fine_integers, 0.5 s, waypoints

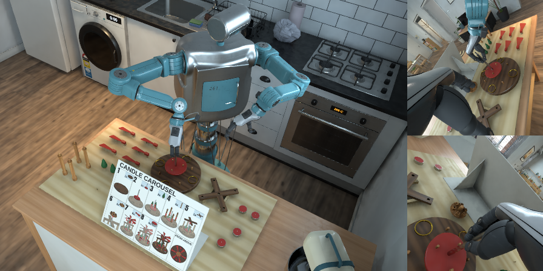R 422 -317 1066, 0 0 -100, 87 -50 0, 0, tips 15 40 124, 24 53 125, 6 54 125. L 478 -48 1181, 0 0 -100, -5 100 0, 96, tips 15 12 123, 21 -106 124, 4 -106 125. Base. Camera 1460 -623 2264, -66 27 -70, 31 95 8
42165,-31732,106616,-27145,-15746,-34,0,1514,3991,12408,2408,5283,12542,609,5440,12522,47778,-4806,118125,831,-31362,-2,9600,1515,1198,12310,2119,-10566,12424,409,-10619,12530,0,0,0

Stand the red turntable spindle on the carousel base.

41940,-31428,105466,-27141,-15767,-46,0,1610,4835,12132,2318,4872,12396,587,5083,12367,47784,-4791,118124,831,-31363,-3,9600,1514,1198,12310,2121,-10566,12424,409,-10619,12530,1,-1,2
